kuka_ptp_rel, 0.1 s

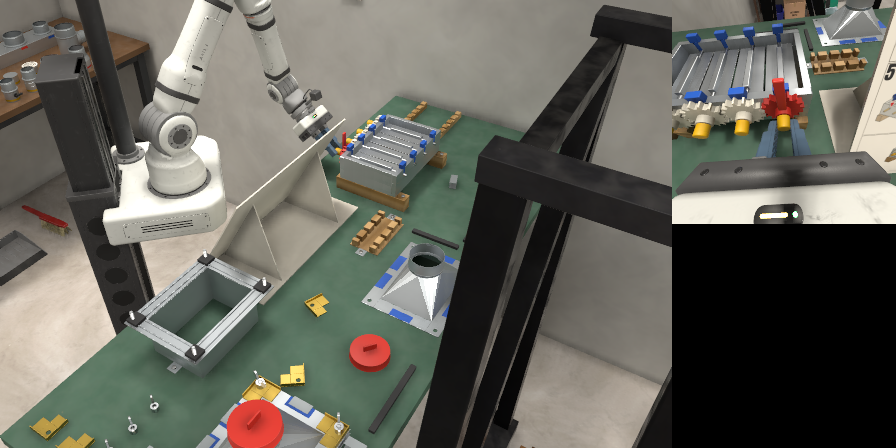R joints -29 28 137 -94 47 161, 491 50 92, 55 -54 -64, -70 -71 0, 18. Torso joints 532. Base. Camera 193 -1392 1051, 15 75 -64, 98 -21 -1

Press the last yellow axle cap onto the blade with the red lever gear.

PTP_REL {A1 -0.23, A2 0.00, A3 0.02, A4 0.21, A5 0.06, A6 0.02}
GRIP(0.0)
